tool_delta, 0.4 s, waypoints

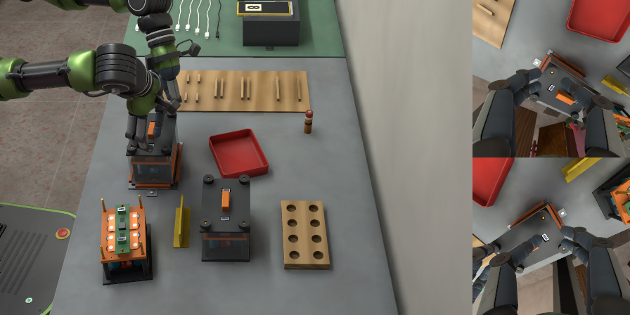R -186 864 979, 1 100 0, -46 0 -89, 29, tips 0 -23 145, 12 23 147, -12 23 147. L -157 857 1095, -1 100 0, 44 0 -90, 30, tips 0 24 145, 12 -23 147, -12 -23 146. Base. Camera 1004, 0 69 73, 100 0 0

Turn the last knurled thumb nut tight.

R459519492500499449500t500499500i500500500m500500500 L502501499500501496501t500499500i500500499m500500500
